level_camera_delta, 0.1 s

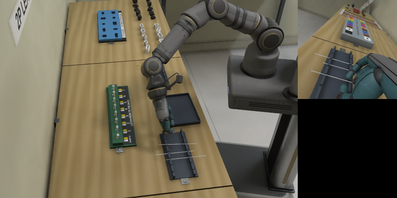R 77 789 816, 40 91 -6, -17 1 -99, 6, tips 15 26 91, 15 53 92, 6 37 62. Base. Camera 1647, 0 63 78, 100 0 0

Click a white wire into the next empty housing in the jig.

R529509466501473528501t500500500i500500500m500500500 B500500500
